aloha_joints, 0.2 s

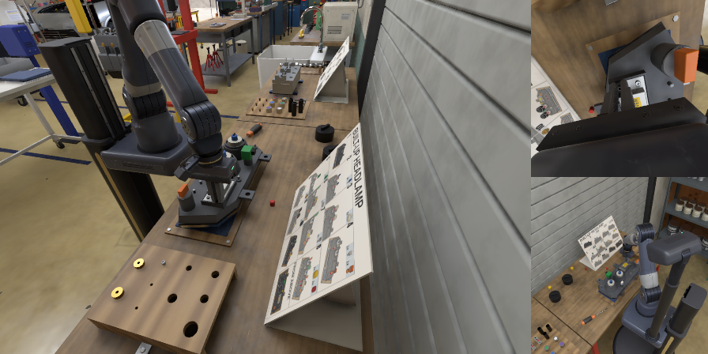R joints 37 36 95 0 49 54, 398 -258 961, 0 0 -100, -100 3 0, 8. Torso joints 561. Base. Camera 649 -701 1417, -20 76 -63, 97 23 -3
[0.653, 0.631, 1.656, 0.001, 0.851, 0.948, 0.07, 0.561, 0.000, 0.000, 0.000]

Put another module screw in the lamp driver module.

[0.652, 0.634, 1.658, 0.000, 0.846, 0.950, 0.00, 0.561, 0.000, 0.000, 0.000]
